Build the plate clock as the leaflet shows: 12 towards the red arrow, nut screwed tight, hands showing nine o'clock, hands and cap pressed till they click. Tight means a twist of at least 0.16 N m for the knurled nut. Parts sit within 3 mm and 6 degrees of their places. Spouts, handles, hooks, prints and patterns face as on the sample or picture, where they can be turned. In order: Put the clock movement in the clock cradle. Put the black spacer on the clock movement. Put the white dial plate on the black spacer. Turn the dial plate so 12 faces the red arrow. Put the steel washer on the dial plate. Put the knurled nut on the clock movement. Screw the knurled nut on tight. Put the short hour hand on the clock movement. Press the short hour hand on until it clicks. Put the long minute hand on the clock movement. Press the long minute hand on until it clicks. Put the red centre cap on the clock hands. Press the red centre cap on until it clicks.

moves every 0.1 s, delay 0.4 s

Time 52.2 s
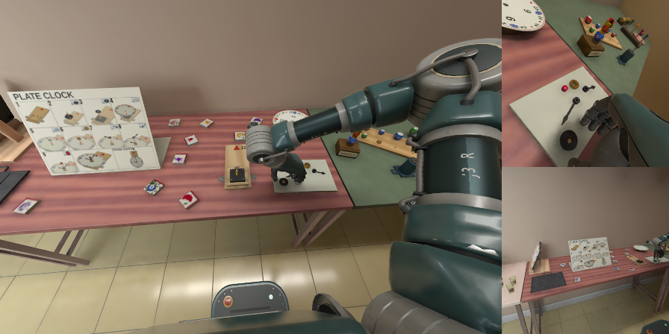C552 R529620332500600500594500533048t515515624i521578625m504578625r487579621l473581609e574532310 E495552

R499512500
R499507499
hold
hold
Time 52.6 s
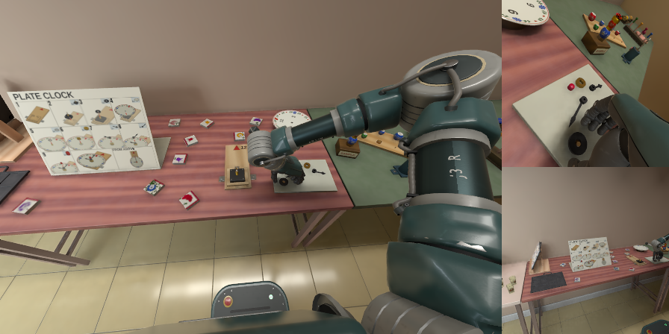C552 R530627335500600500594500533048t515515624i521578625m504578625r487579621l473581609e574536311 E495552

Rt500503500i500497500m500497500r500498500l500498500
Rt500505500i500495500m500495500r500495500l500495500
Rt500505500m500495500
Rt500504500i500495500m500495500r500495500l500495500
Rt500504500i500495500m500495500r500496500l500495500
Rt500504500m500495500r500496500l500495500
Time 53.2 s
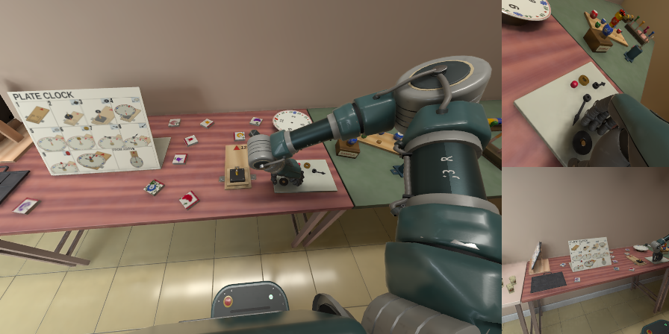C552 R530629335500600500594500533045t515516624i521577625m504577625r487578621l473580609e573538312 E495552

Rt500504500i500495500m500495500r500496500l500495500
Rt500504500i500495500m500495500r500496500l500495500
Rt500504500m500495500r500496500l500495500
Rt500499500i500495500m500500499r500496500l500495500
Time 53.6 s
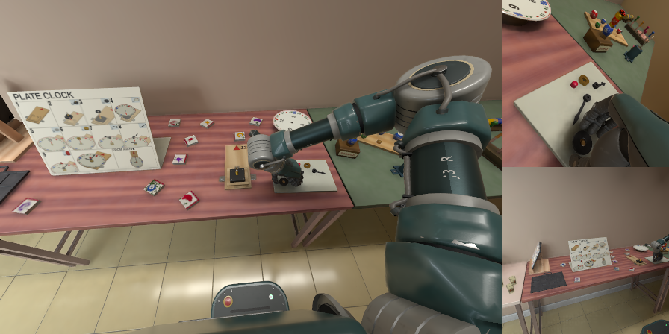C552 R530629335500600500594500533034t515522624i521571625m504570625r487572621l473573609e573538312 E495552

Ri500495500r500496500l500495500
Rt500502499i500499500m500498499r500495500l500496500
Rt500508499i500498499m500496500r500495500l500497500
Rt500511498i500497498
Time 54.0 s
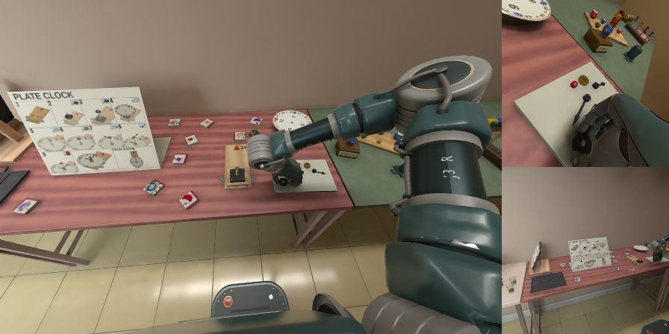C552 R530629335500600500594500533027t516524625i521566625m504567626r487567621l472567609e573538312 E495552

Rm500496499
R499495499i500496499m500495498r500499500
R499489499
R499485499t500506499
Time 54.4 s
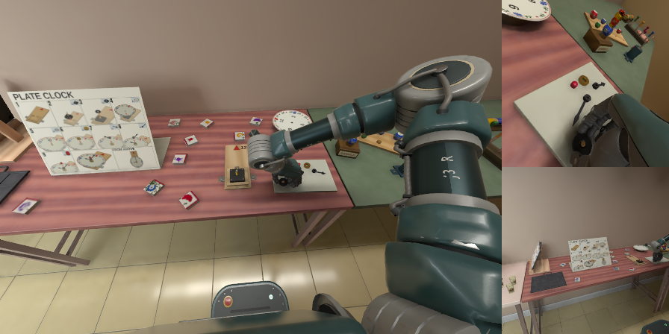C552 R530629335500600500594500533026t515525624i521565625m504567626r487562621l472562609e573538312 E495552

R500487499
R500492499
hold
hold
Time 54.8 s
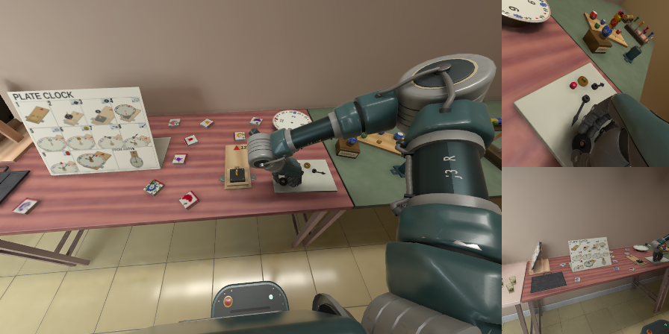C552 R530626335500600500594500533024t515526624i521564625m504567625r487560621l472562609e574536311 E495552

hold
R495488500
R490475500i499498499
R479465502
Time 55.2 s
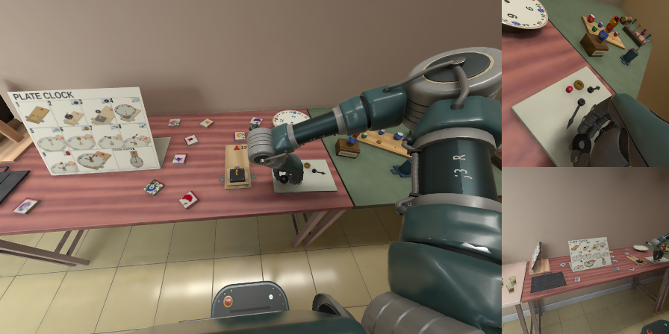C552 R530623335500600500594500533024t515526624i521563625m504566625r487560621l472562609e575535310 E495552

R469464504t500507498
R458471507i500498500
R450481508e457491511
R446492508
R445498508t500507499i500497499
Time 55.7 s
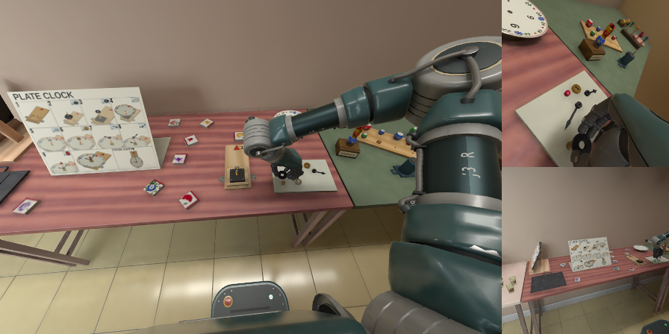C552 R524614335500600500594500533024t515526624i521564625m504566625r487560621l472562609e570529311 E495552

R448504507
R452508507
R464512505
R476513503
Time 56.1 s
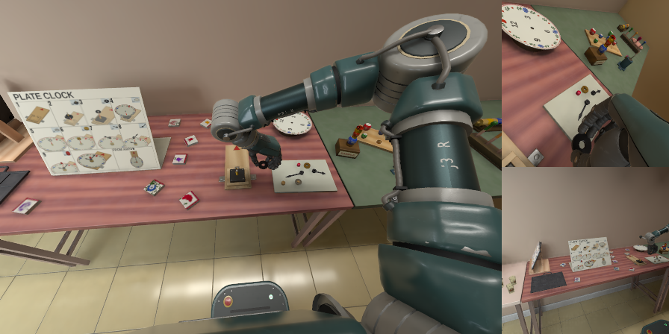C552 R505607339500600500594500533024t515526624i521564625m504566625r487560621l472562609e552528315 E495552

R489509501i500498500
hold
hold
hold
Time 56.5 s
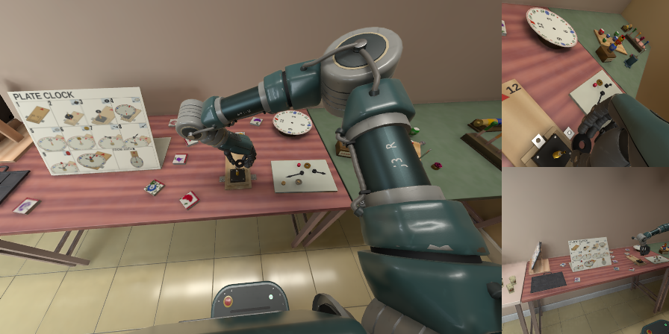C552 R489611342501600499594500533024t515526624i521564625m504566625r487560621l472562609e538533317 E495552

R500500499
R500501499
R502510500t499507498
R504518501
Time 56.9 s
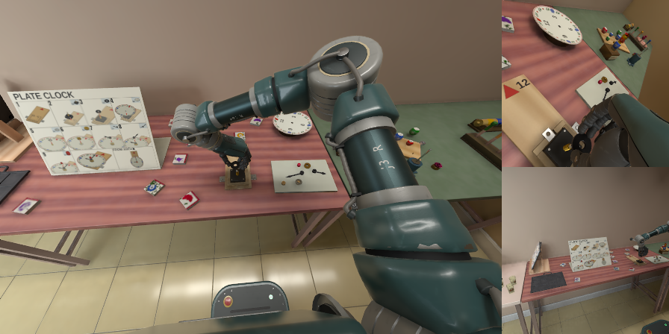C552 R487612342500600500594500533024t515526624i521564625m504566625r487560621l472562609e536533317 E495552

R503523501
R501521500
R499516498
R499511498t500507499
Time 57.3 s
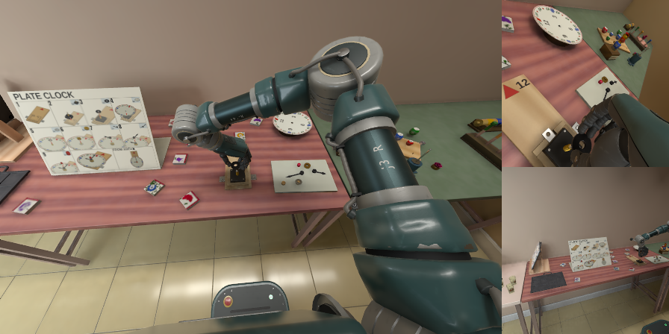C552 R488615342500600500594500533024t515526624i521564625m504566625r487560621l472562609e537535318 E495552

R500510499
R500511499t500505499m500497499
R499507499t500497500i500502500m500501500
Rt500493501i500503500m500503501r500501500l500501500
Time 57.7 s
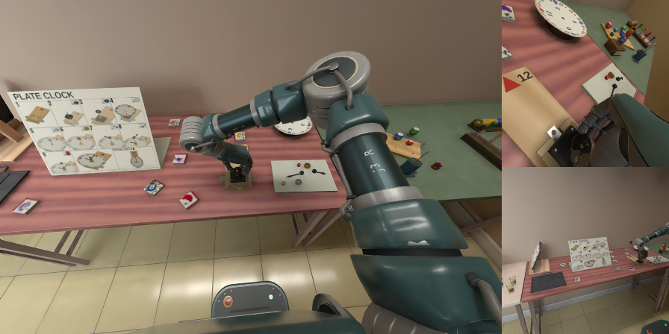C552 R488622343500600500594500533024t515526624i521564625m504566625r487560621l472562609e536539319 E495552

R499500499t500493501i500504500m500504501r500502500l500502500
Rt500494501i500504501m500504501r500503500l500503500
Rt500492500i500509500m500508500r500511500l499513500
Rt500492500i500510500m500509500r500512500l499515500
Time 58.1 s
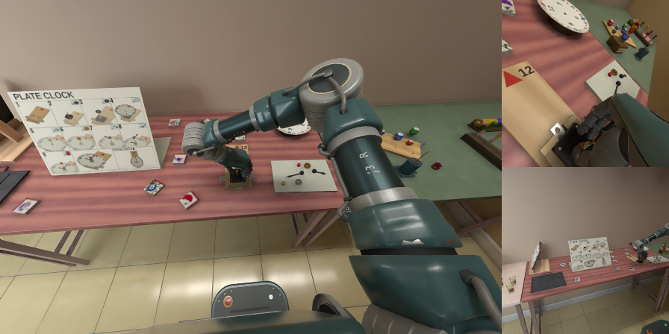C552 R488626343500600500594500533018t515530623i521563625m504564624r487560621l472562609e535541319 E495552

Rr500512500l500512500
Rr500507500
Rl501502500
hold
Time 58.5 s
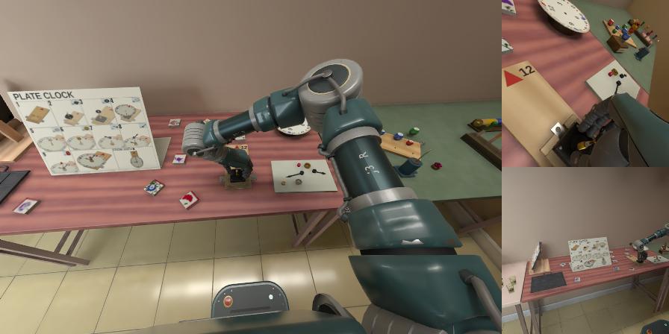C552 R488626343500600500594500533034t515521624i521570625m504571625r487567621l472570610e535541319 E495552

hold
hold
R499487499
R500473499501501500500t500503500i500498500m500497500r500498500l500498500
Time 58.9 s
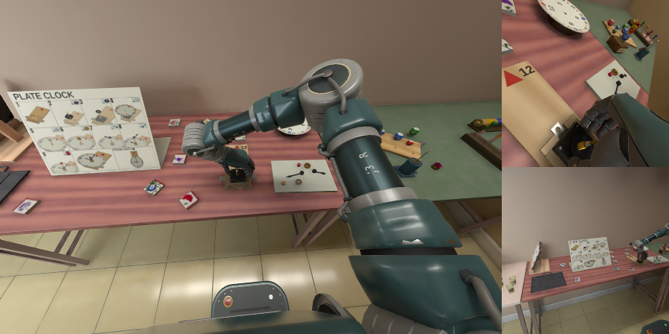C552 R488626343500600500594500533044t515517624i521576625m504576625r487576621l472579609e535541319 E495552

R504462501504505501500t500509500i500492500m500492500r500492500l500493500
R511462504507512501500t500506500i500494500m500495500r500494500l500494500
R521469512512520503500t500505500i500498500m500499500r500495500l500494500
R532479518516526504500t500500501i500499500m500498500r500499500l500499500e523487496
R538489522517529506500t500503500i500496500m500495500r500496500l500495500e529492496
R540494523518529508500t500504500m500495500r500496500l500495500
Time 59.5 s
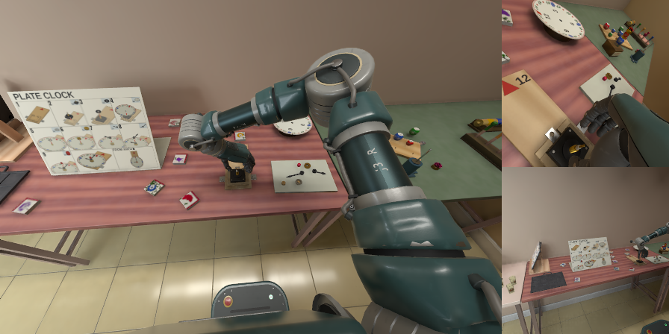C552 R489615343499600503596500529034t515522624i521571625m504571625r487572621l472575610e539534318 E495552

R540498523518529510500t500505500i500496500m500496500r500496500
R541499523518528512500t500503500i500499500m500499500
R541500523517527514500t501507498i500497499m500498499
R540500523517526515500t500501500i500499500m500499500
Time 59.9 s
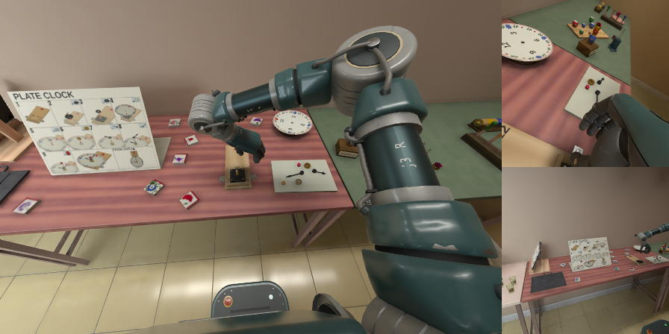C552 R502607352498597525600504494028t515525625i521568625m504567625r487568621l472570610e550530316 E495552

R540501523517525517500t500505499i500498500m500498500
R540501523517524519500t500507498i500497499m500498499
R540503524517523521500t500499500i500500501m500500501
R539504524517522522500m500501500
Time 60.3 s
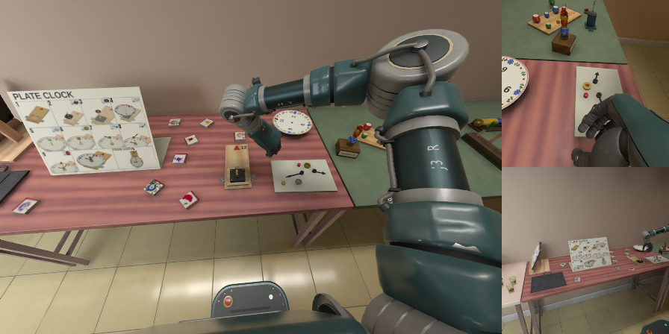C552 R518607362496587549588526461019t516531624i521565625m504565625r487565621l472567610e566532313 E495552

R539509523517520523500i500502501e542517478
R538513522517518524500e539519477
R534522519516516524500
R527527516515514524500
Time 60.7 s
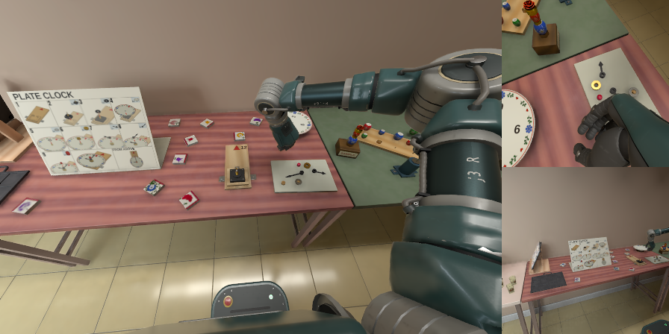C552 R534608373494572570560558445015t515534623i521563625m504564625r487565621l472567610e583537306 E495552

R518528510512511520500
R509522505509507515500
R502512500505503508500
hold
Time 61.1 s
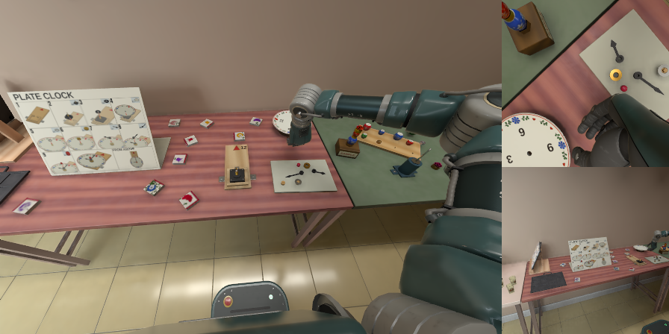C552 R549614383493552585523584451019t515530624i521564626m504564625r487565621l472567610e597546297 E495552

hold
hold
hold
R498506507
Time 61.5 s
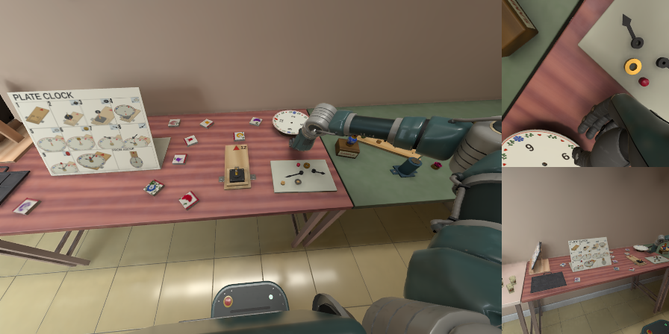C552 R553621385493541591503591459019t515530624i521564626m504564625r487565621l472567610e601551294 E495552

R497512515
R496515521
R496513522
R497509520
